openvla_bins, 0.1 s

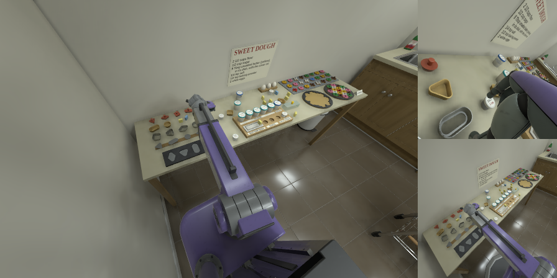R -6 -192 1009, 7 52 85, 61 -69 38, 39, tips 15 8 122, 15 88 122, 6 36 86, -8 31 78, -18 32 70. Base. Camera 811, 0 -60 -80

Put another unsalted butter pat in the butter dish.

109 126 129 129 138 139 108 128 128 128 128 128 128 128 128 128 128 128 128 128 128 128 128 128 128
